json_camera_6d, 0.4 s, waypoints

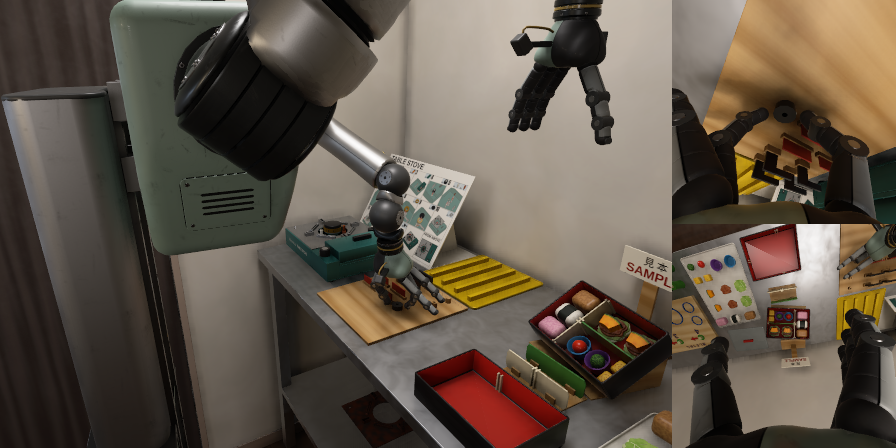R 338 -147 661, 2 94 34, -34 -31 89, 126, tips 0 -75 145, 23 74 147, 0 74 147, -23 74 147. L 150 188 1071, 16 89 43, -86 -9 51, 35, tips 0 28 145, 23 -101 130, 0 -25 147, -23 -103 129. Base. Camera 1432, -3 -94 -34
{"right": {"position": [0.338, -0.147, 0.661], "rotation": [-0.941, 0.136, -0.309, -0.337, -0.314, 0.888], "gripper": 0.126, "thumb": [0.000, -0.075, 0.145], "index": [0.023, 0.074, 0.147], "middle": [0.000, 0.074, 0.147], "ring": [-0.023, 0.074, 0.147]}, "left": {"position": [0.150, 0.188, 1.071], "rotation": [-0.488, 0.450, -0.748, -0.858, -0.087, 0.507], "gripper": 0.035, "thumb": [0.000, 0.028, 0.145], "index": [0.023, -0.101, 0.130], "middle": [0.000, -0.025, 0.147], "ring": [-0.023, -0.103, 0.129]}, "base": [0.000, 0.000, 0.000]}

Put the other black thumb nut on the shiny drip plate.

{"right": {"position": [0.338, -0.147, 0.660], "rotation": [-0.941, 0.136, -0.309, -0.337, -0.313, 0.888], "gripper": 0.126, "thumb": [0.000, -0.075, 0.145], "index": [0.023, 0.074, 0.147], "middle": [0.000, 0.074, 0.147], "ring": [-0.023, 0.074, 0.147]}, "left": {"position": [0.150, 0.192, 1.072], "rotation": [-0.488, 0.451, -0.747, -0.857, -0.087, 0.507], "gripper": 0.031, "thumb": [0.000, 0.025, 0.145], "index": [0.023, -0.103, 0.129], "middle": [0.000, -0.021, 0.147], "ring": [-0.023, -0.102, 0.129]}, "base": [0.000, 0.000, 0.000]}
